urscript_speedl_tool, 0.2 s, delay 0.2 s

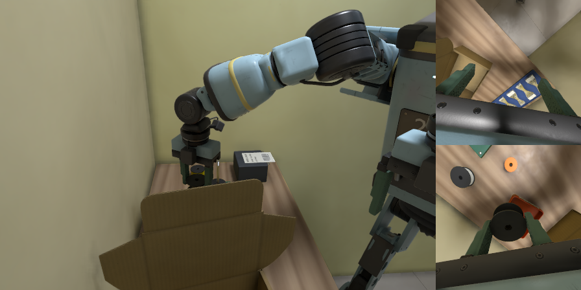R -52 416 604, 0 100 0, 90 0 -44, 55. L 272 266 280, 0 100 -1, 59 -1 -81, 110. Camera 602, 0 45 89, 100 -1 0

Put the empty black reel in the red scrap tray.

speedl(in_tool([-0.087, 0.015, 0.184, 0.01, -0.03, -0.26]), a=5) # right
rq_move(150) # right
speedl(in_tool([0.000, 0.000, 0.000, 0.00, 0.00, 0.00]), a=5) # left
rq_move(0) # left
